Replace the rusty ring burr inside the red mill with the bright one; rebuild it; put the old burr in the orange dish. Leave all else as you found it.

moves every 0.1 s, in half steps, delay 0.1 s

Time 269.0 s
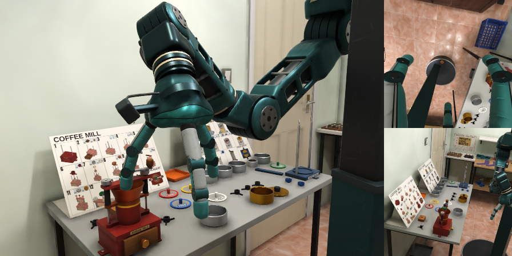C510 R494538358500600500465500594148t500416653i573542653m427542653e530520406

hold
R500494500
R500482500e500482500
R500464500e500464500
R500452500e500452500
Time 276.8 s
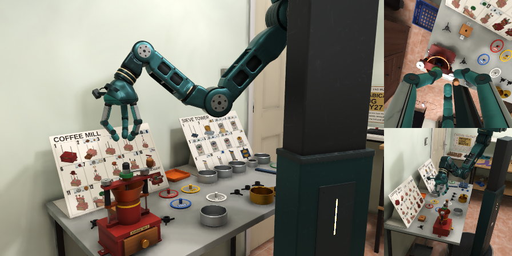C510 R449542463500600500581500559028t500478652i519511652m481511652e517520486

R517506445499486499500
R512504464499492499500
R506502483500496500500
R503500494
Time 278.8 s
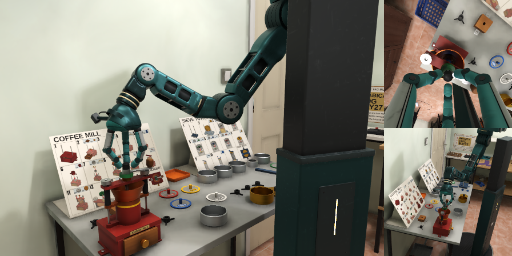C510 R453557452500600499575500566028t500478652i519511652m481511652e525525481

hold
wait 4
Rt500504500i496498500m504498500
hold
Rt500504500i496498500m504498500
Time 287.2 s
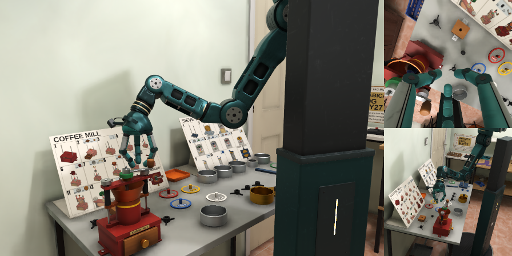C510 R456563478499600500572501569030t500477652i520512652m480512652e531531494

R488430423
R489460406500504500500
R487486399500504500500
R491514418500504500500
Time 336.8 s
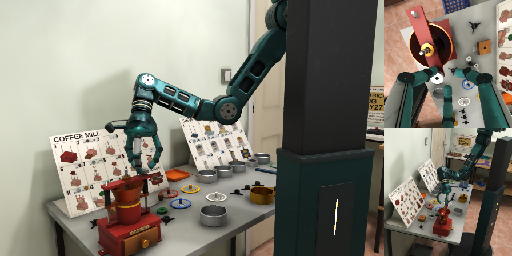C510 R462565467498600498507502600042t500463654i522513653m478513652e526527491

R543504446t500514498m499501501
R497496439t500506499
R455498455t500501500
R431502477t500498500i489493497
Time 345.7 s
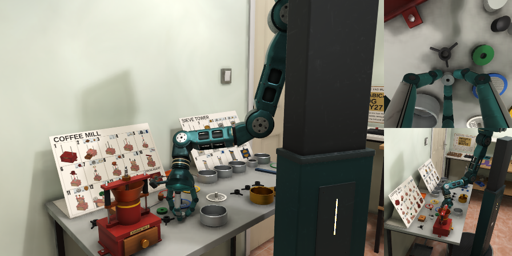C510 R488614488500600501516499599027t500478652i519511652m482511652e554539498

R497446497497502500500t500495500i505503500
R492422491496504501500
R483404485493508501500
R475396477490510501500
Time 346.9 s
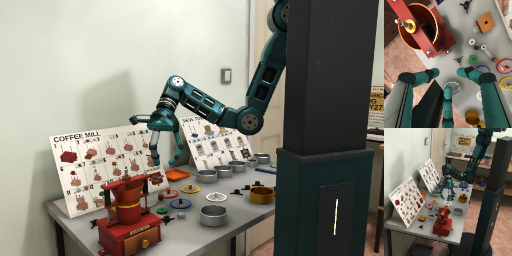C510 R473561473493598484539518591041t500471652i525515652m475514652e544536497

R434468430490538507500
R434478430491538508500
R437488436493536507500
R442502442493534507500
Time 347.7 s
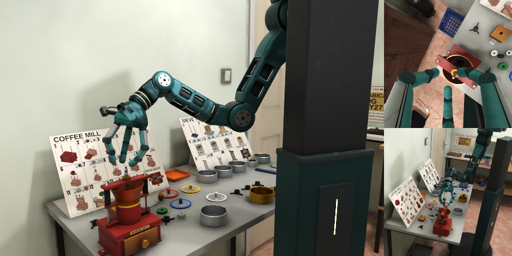C510 R450557450478595479571530563041t500471652i525515652m475514652e535532487

R501538501499500501500
R501530501
R500518500
R500508500
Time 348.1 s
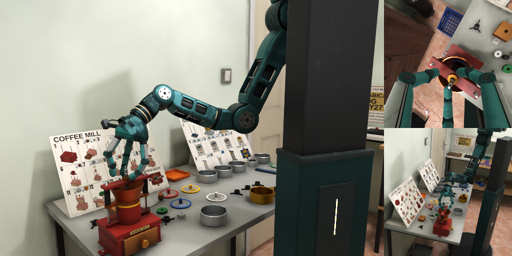C510 R450565450477595479571531563041t500471652i525515652m475514652e538534488

hold
hold
hold
hold
hold
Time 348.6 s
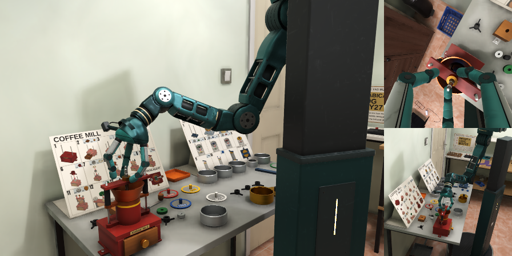C510 R450566450477595479571531563041t500471652i525515652m475514652e538534488

hold
Rt500505500i496498500m504498500
Rt500510500i491495500m508495500
Rt500511500i490494500m509495500
Rt500510500i490494500m509495500
Rt500501499i498499499m502499499
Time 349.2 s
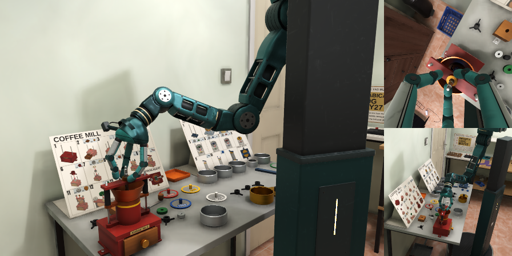C510 R450566450477595479571531563025t500481652i519511653m481511652e538534488

Rt500501498i495497496m506497496
Rt500503497i491495494m509495494
hold
Rm509495496
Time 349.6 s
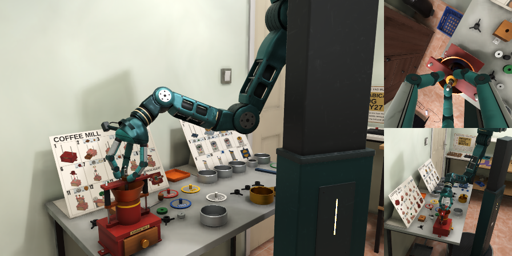C510 R450566450477595479571531563022t500483650i518510652m482510652e538534488

R500496500
R500482500
R500462500
R500444500
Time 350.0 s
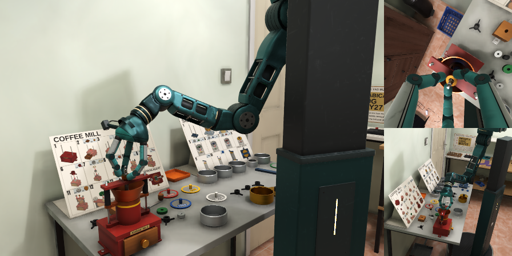C510 R450564450477595479571531563020t500486649i518510652m482510651e538534488

R500438500
R501442501
R506454503
R520474509
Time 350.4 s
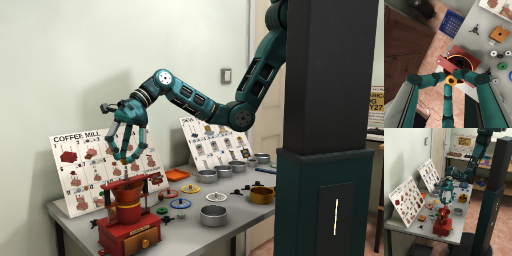C510 R450553450477595479571531563020t500486649i518510652m482510651e535532487

R535492517500502500500
R557510529500504500500
R574524537
R588534544500504500500
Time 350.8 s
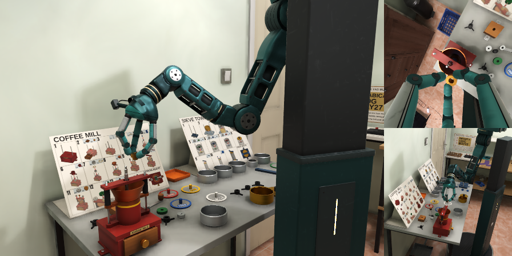C510 R457551454476595479572531562020t500486649i518510652m482510651e540534489

R592542545501504499500
R585556543501504499500
R574570537500504500500
R557588529
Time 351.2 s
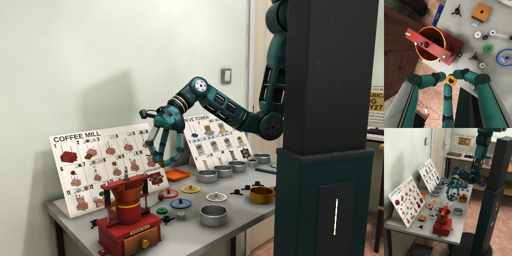C510 R477561464476595481574531560020t500486649i518510652m482510651e560540494

R540600520500502500500
R525610512
R515612508501502499500
R511608506
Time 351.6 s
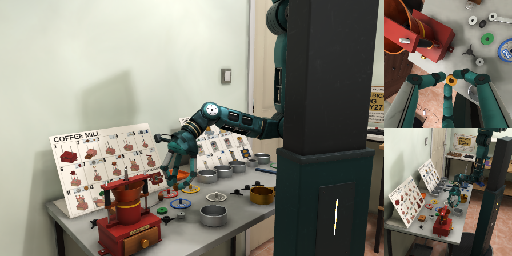C510 R485582467476595481575531559020t500486649i518510652m482510651e576541496

R510602505
R507590504
R503576503
R500556500
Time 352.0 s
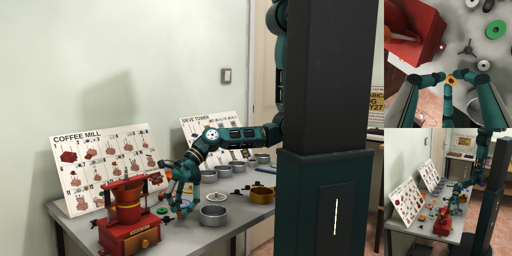C510 R487603468476595481575531559020t500486649i518510652m482510651e579541497

R500542500
R500530500
R500524500
R500512500
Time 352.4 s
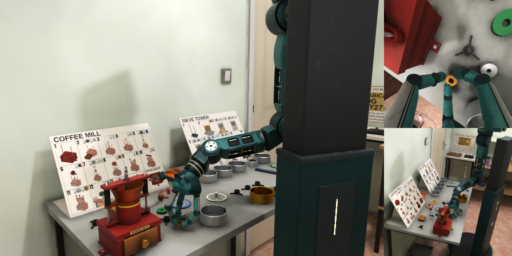C510 R487611468476595481575531559020t500486649i518510652m482510651e577541496

hold
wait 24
Rt500498501i493496497m506496497
Rt500491502i500500499m499500499
Rt500485503i507504501m493504501
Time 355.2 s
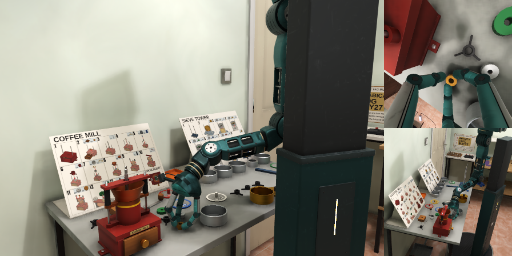C510 R487612468476595481575531559020t500486649i518510652m482510651e576541496

Rt500485502i509505501m491505501
Ri510506501m491505501
R500498500i505503501m495503501
R500484500i502501500
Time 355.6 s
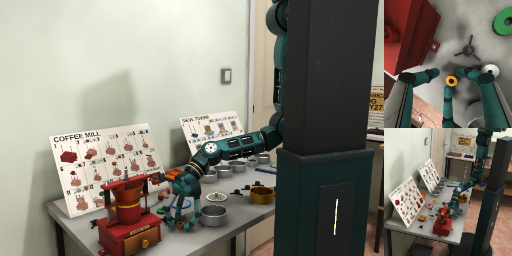C510 R487612468476595481575531559039t500471652i524514652m476514652e576541496

R500464500
R499438499
R499416499
R496402498
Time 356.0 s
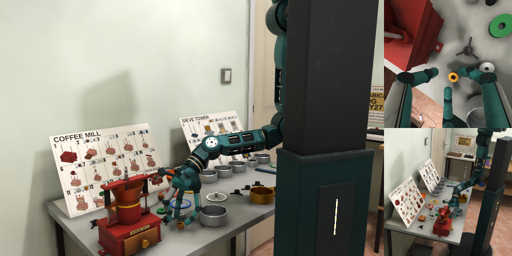C510 R487607468476595481575531559046t500469652i527516653m472516653e578541497

R496396498
R494392497
R492392497
R482394492
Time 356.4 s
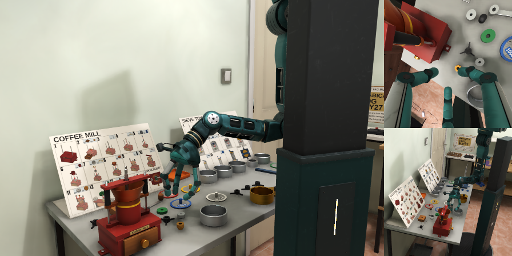C510 R486584468475595481575531559046t500469652i527516652m472516653e578541497

R471400486499498499500
R453410476499496499500
R436424467500496500500
R421442460500496500500
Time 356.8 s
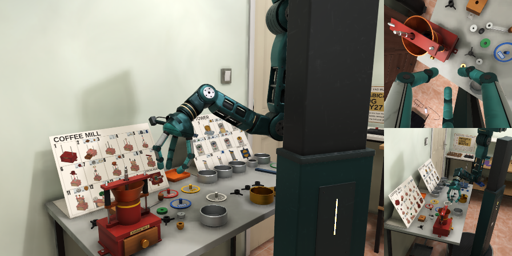C510 R480563465476595480574531559046t500469652i527516652m472516653e566541495

R411456455500496500500
R407470453500496500500
R409482454500496500500
R425504461499496501500
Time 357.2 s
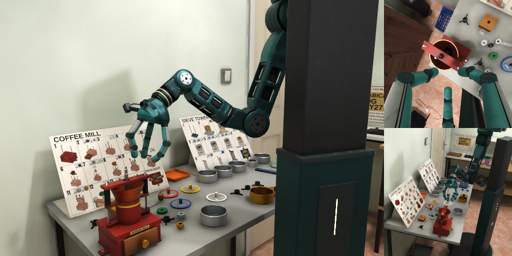C510 R462553456477595480573530561046t500469652i527516652m472516653e545536490

R444524470
R469542485
R490548495
R501546501
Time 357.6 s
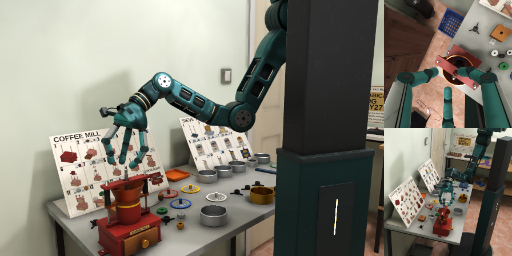C510 R450556450477595479572531563046t500469652i527516652m472516653e535532487

R501538501
R501530501
R503524500
R500512500
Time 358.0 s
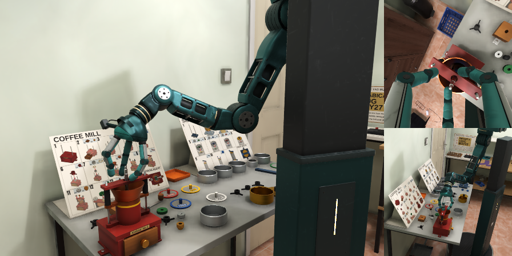C510 R450565450477595479572531563046t500469652i527516652m472516653e538533488

R500504500
hold
hold
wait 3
R500500500500498500500t500504501i495497500m505497500
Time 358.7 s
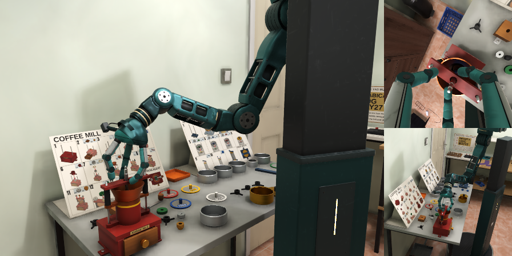C510 R450567450477595479571531563046t500469652i527516652m472516653e538534488

Rt500510501i490494500m510494500
Rt500511500i490494500m511494500
Rt500513500i489494500m511493500
Rt500507499i494497499m506497499
